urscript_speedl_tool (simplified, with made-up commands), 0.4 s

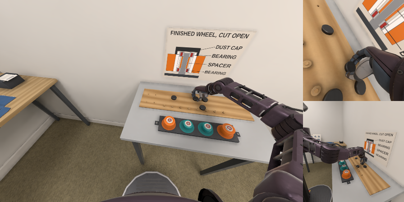R 290 482 450, 0 100 0, -34 0 94, 31, tips 13 17 104, 20 61 105, 5 61 105, -8 34 55, -18 33 50. Base. Camera 1361, 0 75 66, 100 0 0

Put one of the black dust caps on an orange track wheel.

speedl(in_tool([0.000, -0.008, -0.043, 0.00, 0.00, 0.00]), a=5)
rq_move(207)
set_thumb([0.001, 0.008, -0.001])
set_index([-0.001, -0.008, -0.001])
set_middle([0.000, -0.007, 0.000])
set_ring([0.000, 0.000, -0.006])
set_little([0.000, 0.000, -0.005])
set_base([0.000, 0.000, 0.000])
